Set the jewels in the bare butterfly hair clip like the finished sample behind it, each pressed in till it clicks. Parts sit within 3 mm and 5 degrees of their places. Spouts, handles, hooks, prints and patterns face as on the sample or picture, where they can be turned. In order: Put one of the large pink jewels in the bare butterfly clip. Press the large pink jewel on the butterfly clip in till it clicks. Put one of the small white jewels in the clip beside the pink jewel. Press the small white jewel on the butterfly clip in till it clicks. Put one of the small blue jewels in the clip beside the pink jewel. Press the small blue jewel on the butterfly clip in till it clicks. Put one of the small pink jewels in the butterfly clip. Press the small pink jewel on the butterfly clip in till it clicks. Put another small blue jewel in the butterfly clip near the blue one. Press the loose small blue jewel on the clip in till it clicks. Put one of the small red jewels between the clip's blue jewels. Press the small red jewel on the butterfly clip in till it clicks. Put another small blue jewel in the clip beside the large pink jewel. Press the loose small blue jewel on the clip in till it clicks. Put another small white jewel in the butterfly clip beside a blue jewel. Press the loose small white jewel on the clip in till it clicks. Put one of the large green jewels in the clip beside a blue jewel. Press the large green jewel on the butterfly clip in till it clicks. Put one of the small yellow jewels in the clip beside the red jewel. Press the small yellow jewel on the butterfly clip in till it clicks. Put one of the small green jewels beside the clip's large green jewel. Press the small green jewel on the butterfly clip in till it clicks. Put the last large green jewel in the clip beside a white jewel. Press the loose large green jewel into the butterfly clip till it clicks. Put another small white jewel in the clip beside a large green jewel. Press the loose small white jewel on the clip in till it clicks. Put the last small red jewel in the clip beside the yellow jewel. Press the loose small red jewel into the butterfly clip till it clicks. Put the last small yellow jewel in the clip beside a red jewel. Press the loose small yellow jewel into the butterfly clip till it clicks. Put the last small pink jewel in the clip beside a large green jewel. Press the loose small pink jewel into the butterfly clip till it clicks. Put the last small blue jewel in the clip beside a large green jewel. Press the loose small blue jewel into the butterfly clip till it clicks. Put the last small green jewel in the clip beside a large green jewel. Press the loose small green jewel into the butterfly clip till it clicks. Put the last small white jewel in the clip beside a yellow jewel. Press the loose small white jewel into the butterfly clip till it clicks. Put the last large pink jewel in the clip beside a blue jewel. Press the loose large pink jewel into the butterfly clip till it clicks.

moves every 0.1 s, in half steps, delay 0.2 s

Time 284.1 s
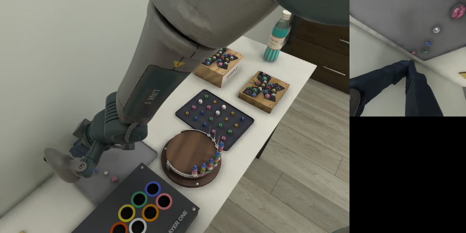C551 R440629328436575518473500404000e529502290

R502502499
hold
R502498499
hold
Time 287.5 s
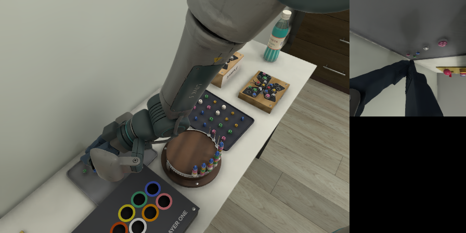C551 R447630323419557491503489401000e533507302

R502496496496492508500
hold
hold
hold
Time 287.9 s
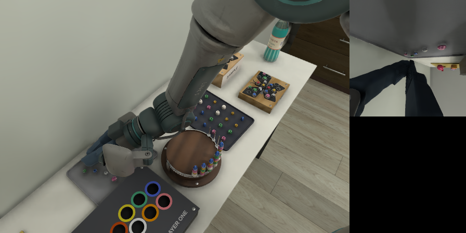C551 R447630322416550481513484402000e534512307

R493500500506494494510
R487502502511486491500
R484500501514484488500
R486502500514486488500
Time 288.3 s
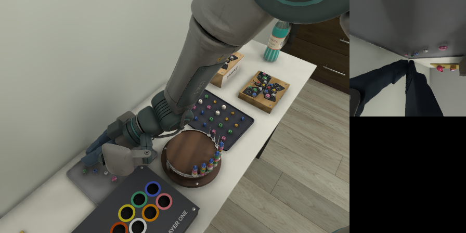C551 R446631322418553480515486402008e534512307

R486500500514486488500
R486502500515486490500
R483504499517484489500
R483506499517484489500
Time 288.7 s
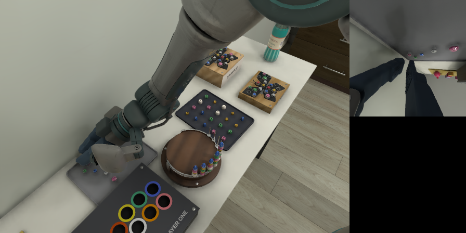C551 R443631323424561476525494403010e533512306

R491508501512490492500
R499512498
R502510499
R502504499
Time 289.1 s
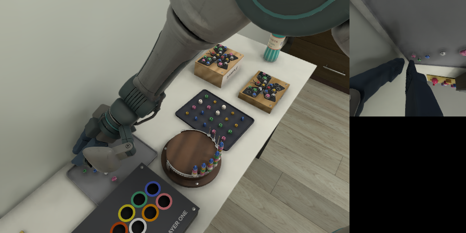C551 R440633323430568476533501406010e531513304

R507498500
R512496499
R517496503
R519498504
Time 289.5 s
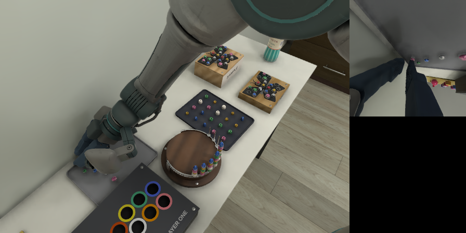C551 R441635323431568476533501406010e531514304

R519500504
R515498504
R509494503
R506488501
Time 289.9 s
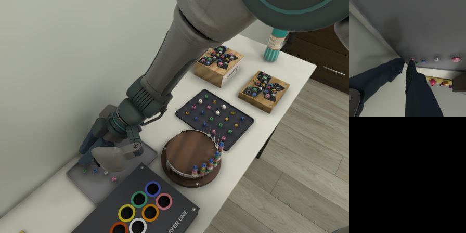C551 R444634324430568476533501406010e532513305

R504482495498498501500
R505478489495496503500
R508480480486494507500
R512484471479492512500
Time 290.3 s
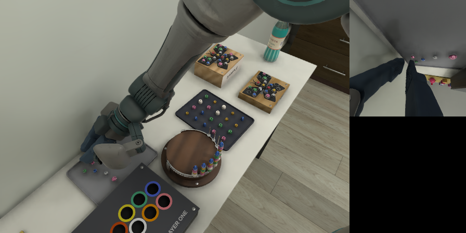C551 R445633324430567476534501406010e533511306

R517492467476490514500
R515496468476492514500
R511500476481494511500
R508500483488496508500
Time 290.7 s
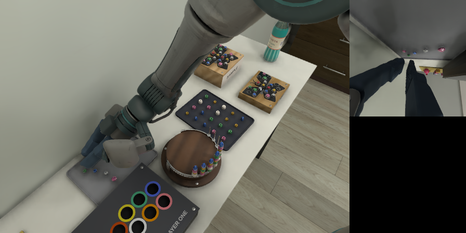C551 R448630319427557462540490409010e535513308

hold
R502498496498498501500
R501498497
hold
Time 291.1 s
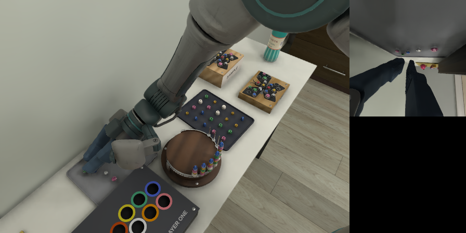C551 R449630316426551456542485411010e535517311

R500496500
R495496511
R490496521500498500500
R488496525500496500500
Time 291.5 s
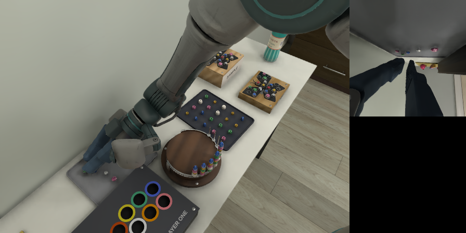C551 R448630316426550456543484411010e535517311

R490498521
R493500512
hold
hold
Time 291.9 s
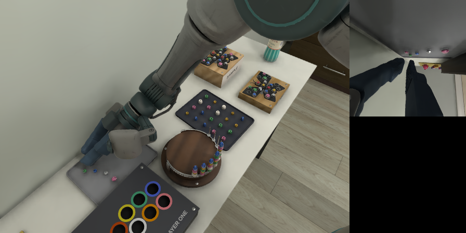C551 R446630321427550454544484412010e535520313

hold
R498504497
R497512495
R497516495
R498514497
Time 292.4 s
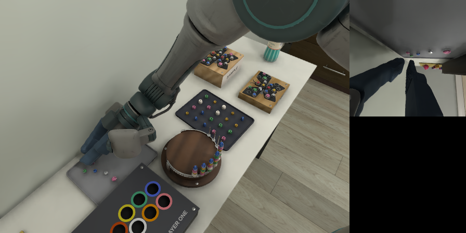C551 R446630322427550454544484412010e535521313

R501512497
R501508497
hold
R499500498
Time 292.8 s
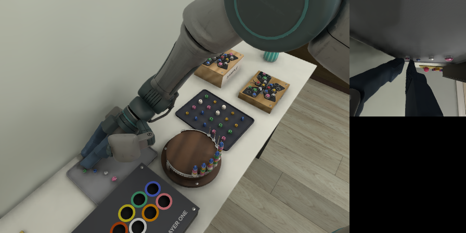C551 R445634321427550454544484412010e533524314

R500500500
R500500500500498500500
R500500500
hold
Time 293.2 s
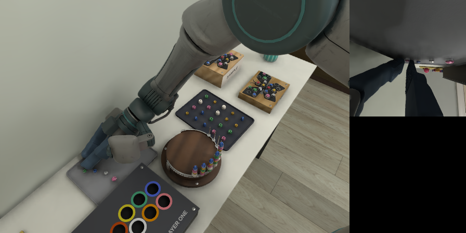C551 R445635321427550454544484412010e533525314

hold
R502498499500500500503
hold
R502498499500500500497
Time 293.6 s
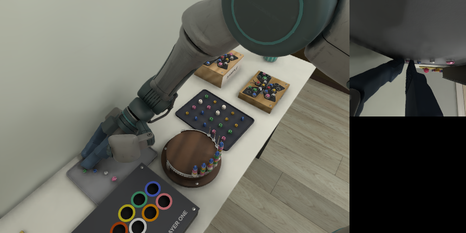C551 R445635321427550453545484412010e533526314

hold
hold
hold
hold
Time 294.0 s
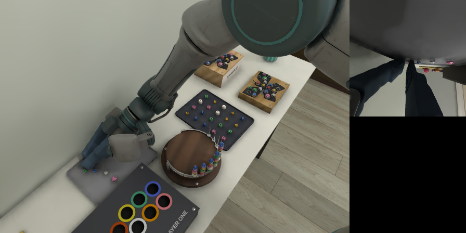C551 R445635322427550453545484412007e533526314

hold
R501492497
R502488499
R502478499
R504476499
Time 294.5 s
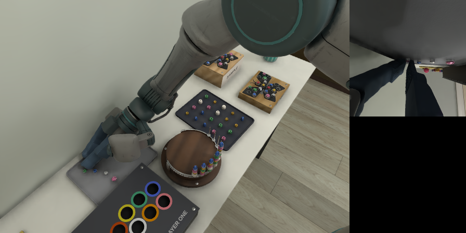C551 R445635322427550453545484412007e533525314

R503480498
hold
hold
hold
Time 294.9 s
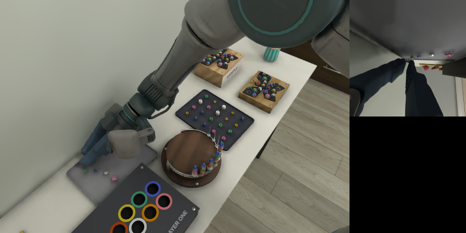C551 R445632322427550453545484412007e534522314

R513482506
R531466513
R557452527
R576454538
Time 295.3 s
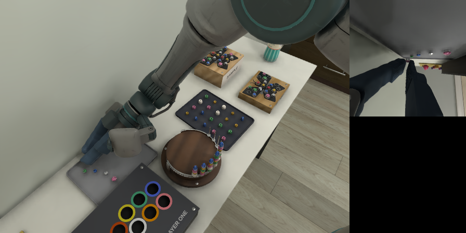C551 R447630323427550453545484412007e535521314

R590464545
R597478548
R600490549
R598496550
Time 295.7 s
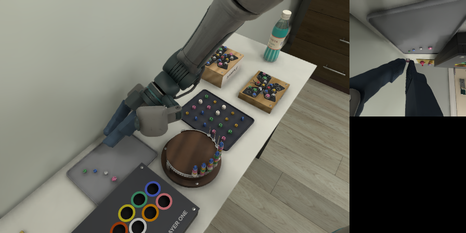C551 R463622331427550454545484412007e544512318

R598500550
R600498549
R600498549
R600498549
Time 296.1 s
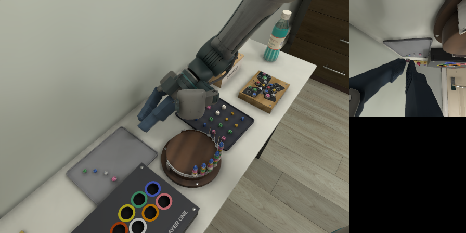C551 R483621342427550454545484412007e557510325

R598498550
R598498550
R599498547
R599500547
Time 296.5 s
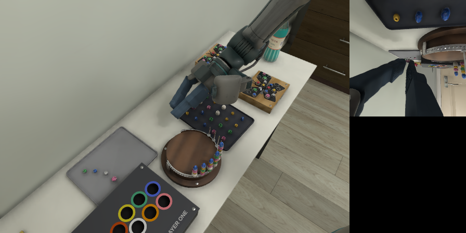C551 R504621353427550454545484412007e570510332

R597498548
R598498550502498499500
R598498550
R598498550
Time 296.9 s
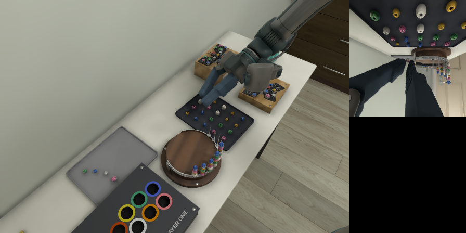C551 R524621363427550453545484412007e583512337

R597500548
R593502546
R582506539
R565508533
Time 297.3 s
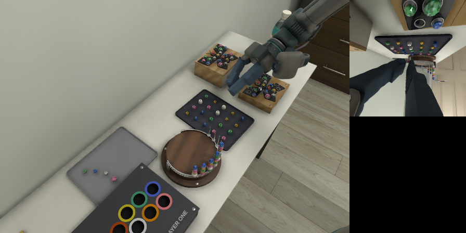C551 R542622373428551453546484412007e596516341

R543508522
R527504511
R512500504
hold
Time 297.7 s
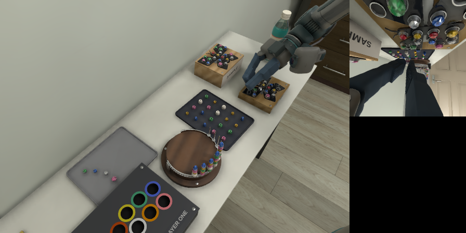C551 R557624380428551453546484412007e604522344

hold
hold
R499508496
R499516496
R499518496
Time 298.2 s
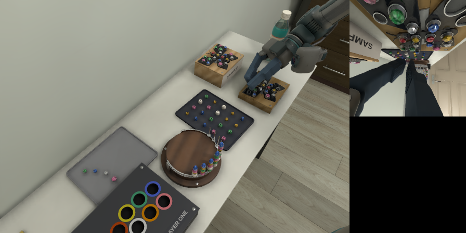C551 R557624381428551453546484412007e605523344

R501514497
R501510497
R501506497
hold
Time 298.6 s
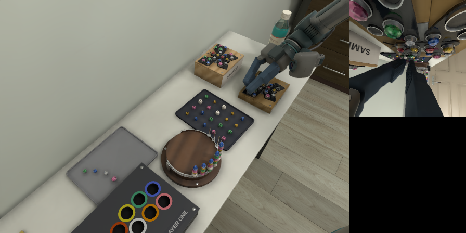C551 R557628380428551453546484412007e605526345

hold
hold
hold
R502496499500500500504
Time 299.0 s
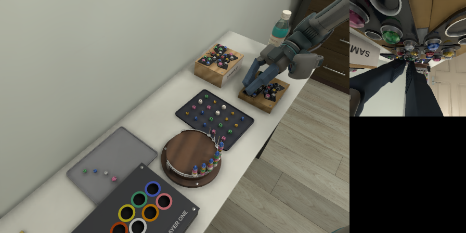C551 R557629380428551453546484412007e605527345

hold
hold
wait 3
R502488496509502506500
R503480498518502509500
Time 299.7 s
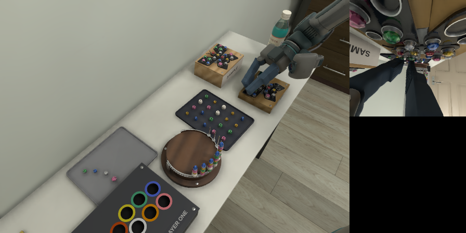C551 R557629380428551453546484412011e605527345

R507478507521500510500
R508486519518500509500
R506496516512500507500
R503502505
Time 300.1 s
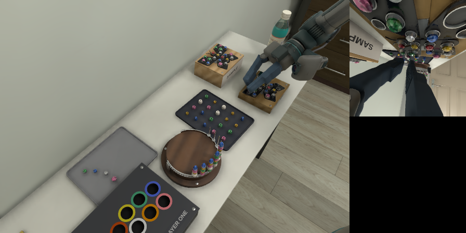C551 R558626381425551459546495411011e606522344

R501506497
R499510496
R498512497
R498514497
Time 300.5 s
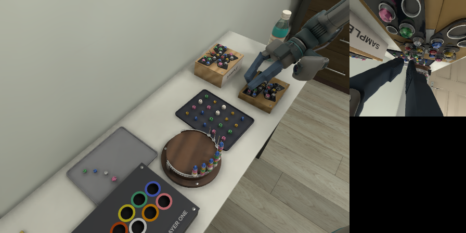C551 R559627383423551461546501411011e607523344

R498516497
hold
hold
R499500496
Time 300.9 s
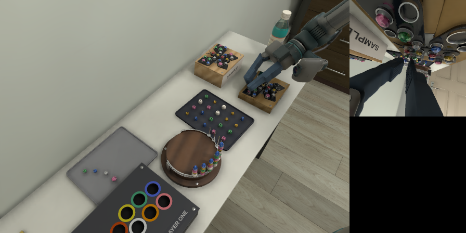C551 R559627383423551461546501411011e607525345

R501488497
R501476497
R499466496
R489468488
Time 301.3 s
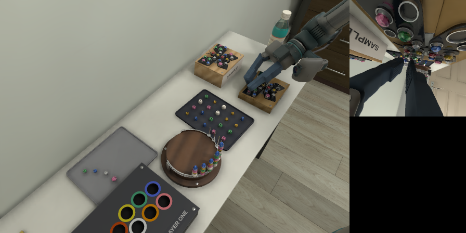C551 R559627383423551461546501411011e607524344

R472476480499500498500
R445486465
R423492453497500499500
R409496443496500498500
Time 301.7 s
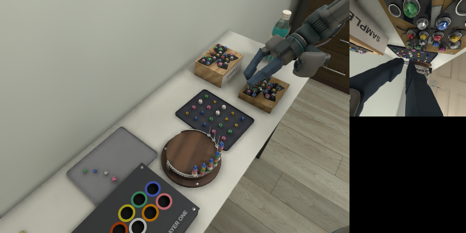C551 R556622381424551461546501411011e605518342

R407496440496500498500
R406496438497500499500
R404496439497502499500
R404496439496502498500
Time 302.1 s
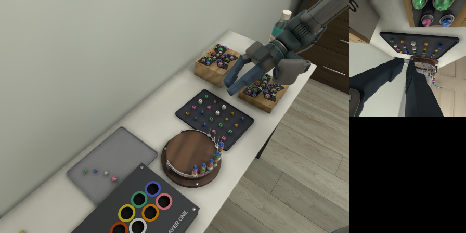C551 R538621371424552460545498411011e594512339

R404498439
R404496439496500501500
R404496439496500501500
R404498439496502498500
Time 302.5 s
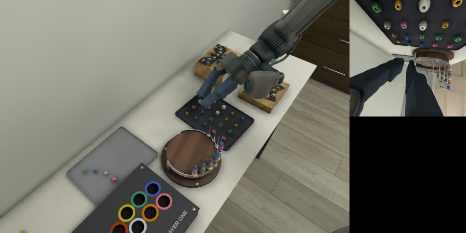C551 R518621358425552460545495411011e581508335

R404498439496502498500
R404496439
R405496441496500501500
R405496441496502501500
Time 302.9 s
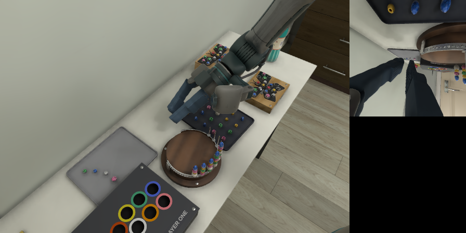C551 R498621346425552458544492411011e567506329

R404498439497502499500
R404504439497502499500
R404512439496500498500
R408524441
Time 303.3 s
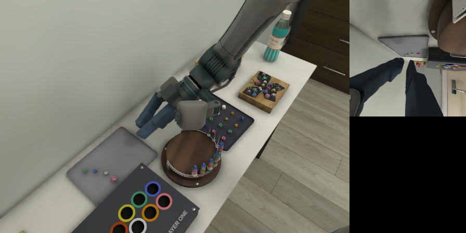C551 R477621334425551457543489411011e554506321

R413528445497502499500
R428526454
R444522463497502499500
R463514477
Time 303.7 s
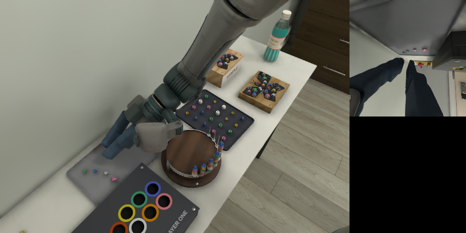C551 R458626322426551456543486411011e541512314

R481508486
R494500494
hold
hold
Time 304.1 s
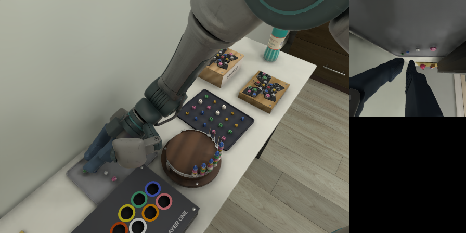C551 R449630316426551456542484411011e535516311

hold
R498508497
R495518496
R495520496
R496514498
